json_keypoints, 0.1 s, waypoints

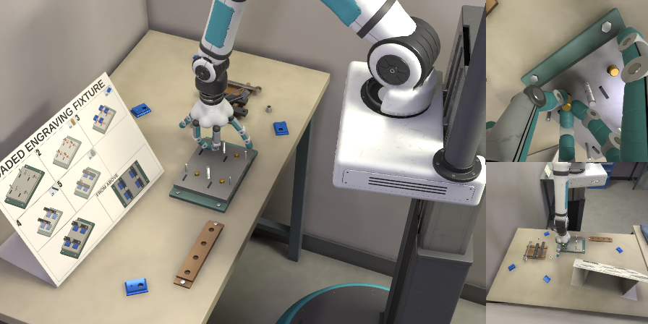R 485 -140 49, 0 0 -100, 19 98 0, 7, tips 0 -12 146, 89 -29 146, 7 9 146, -7 9 145, -100 -32 140. Base. Camera 160 1241 1364, 13 -70 -70, -98 -18 1
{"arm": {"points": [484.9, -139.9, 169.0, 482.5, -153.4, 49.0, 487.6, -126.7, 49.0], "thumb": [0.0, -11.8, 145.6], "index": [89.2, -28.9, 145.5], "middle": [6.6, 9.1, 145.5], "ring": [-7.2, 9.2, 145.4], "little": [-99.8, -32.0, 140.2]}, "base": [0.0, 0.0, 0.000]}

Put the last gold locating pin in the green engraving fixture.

{"arm": {"points": [485.5, -140.9, 166.6, 483.8, -150.0, 46.6, 487.7, -130.4, 46.7], "thumb": [0.0, -6.2, 142.3], "index": [89.0, -29.0, 145.6], "middle": [2.0, 3.6, 141.8], "ring": [-3.8, 5.2, 142.5], "little": [-100.0, -32.0, 140.3]}, "base": [-0.1, 0.6, 0.000]}
